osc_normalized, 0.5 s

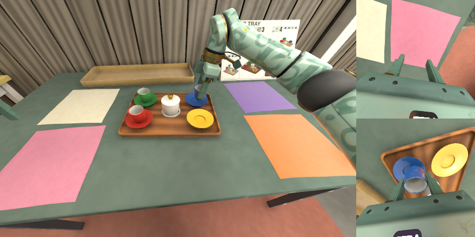R 673 -138 84, 1 19 -98, -99 12 1, 53. L 481 381 147, 2 0 -100, -100 0 -2, 56. Base. Head -6 46. Camera 265 -8 354, 69 -7 -72, -10 -100 0

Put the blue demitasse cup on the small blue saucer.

[0.107, 0.032, -0.026, 0.083, -0.012, 0.004, 0.14, 0.000, 0.000, 0.000, 0.000, 0.000, 0.000, -0.02, 0.000, 0.000, 0.000, 0.000, 0.000]
